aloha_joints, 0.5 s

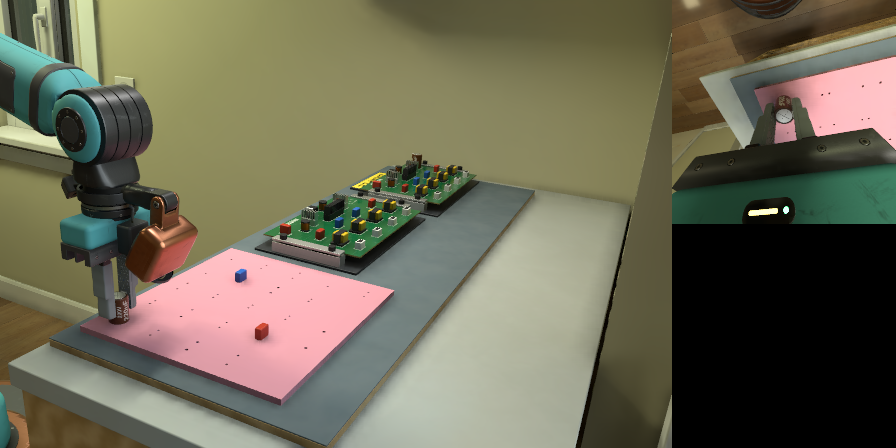R joints 12 -13 116 0 77 -3, 510 -93 44, 0 0 -100, 15 99 0, 24. Camera 975 -674 409, -29 90 -33, 95 32 5
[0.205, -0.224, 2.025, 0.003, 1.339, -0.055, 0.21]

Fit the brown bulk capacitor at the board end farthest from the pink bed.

[0.194, -0.230, 1.972, 0.002, 1.399, -0.061, 0.00]
